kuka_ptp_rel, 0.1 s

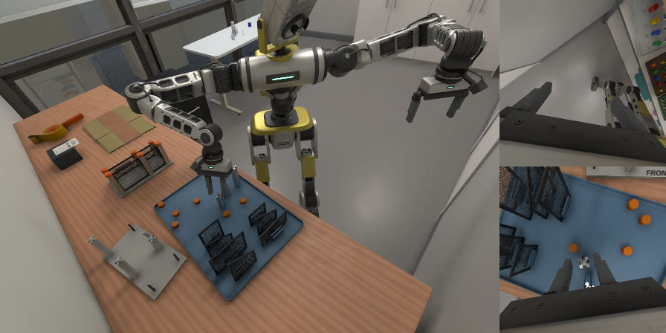R joints 108 67 -122 131 -116 71 85, 390 -274 918, 33 -10 -94, -28 -96 0, 40. L joints 39 102 -23 116 106 -100 21, 300 431 1069, 0 0 -100, 0 -100 0, 110. Torso joints 414. Base. Camera 923 -84 1551, -71 -8 -70, 2 99 -13

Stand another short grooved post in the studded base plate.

R: PTP_REL {A1 -0.74, A2 -0.18, A3 -0.23, A4 -0.18, A5 -0.84, A6 -0.47, A7 0.40}
